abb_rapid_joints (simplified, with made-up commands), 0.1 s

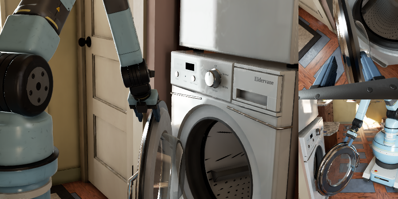R joints 22 39 -11 125 152 24 17, 728 -313 777, 57 -22 -79, -28 -96 7, 52. Camera -813 -269 1179, 98 -3 -21, -3 -100 1
MoveAbsJ [21.9,38.8,-10.8,124.6,151.5,23.7,17.1], v10, fine, tool0;
g_MoveTo 52.3;

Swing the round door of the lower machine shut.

MoveAbsJ [17.3,38.8,-11.7,125.4,150.8,24.5,27.9], v300, fine, tool0;
g_MoveTo 52.0;
